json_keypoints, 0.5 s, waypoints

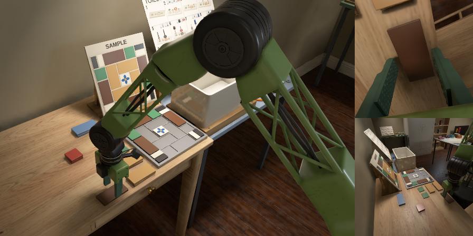R 814 211 25, -1 0 -100, -100 8 1, 50. Base. Camera 242 667 890, 48 -63 -61, -74 -66 10
{"arm": {"points": [815.2, 211.0, 145.1, 849.6, 207.6, 24.9, 779.4, 213.5, 25.2]}, "base": [0.0, 0.0, 0.000]}

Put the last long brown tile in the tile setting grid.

{"arm": {"points": [815.1, 210.3, 129.1, 851.2, 209.4, 8.9, 777.8, 211.7, 9.2]}, "base": [0.6, -0.1, 0.000]}
